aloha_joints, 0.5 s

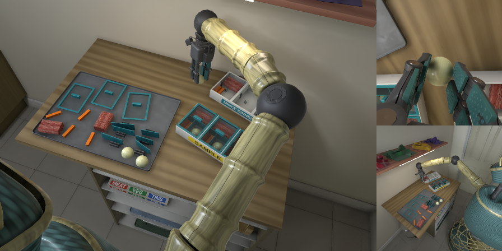R joints 113 28 56 69 -58 -84 -8, 898 -210 114, -14 0 -99, 64 -76 -9, 35. Torso joints 591. Base. Camera 43 -258 954, 58 5 -82, 16 -99 5
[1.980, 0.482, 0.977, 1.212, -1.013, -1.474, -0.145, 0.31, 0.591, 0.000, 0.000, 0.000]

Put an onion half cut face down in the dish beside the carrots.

[1.962, 0.572, 0.947, 1.155, -1.077, -1.521, -0.484, 0.30, 0.591, 0.000, 0.000, 0.000]
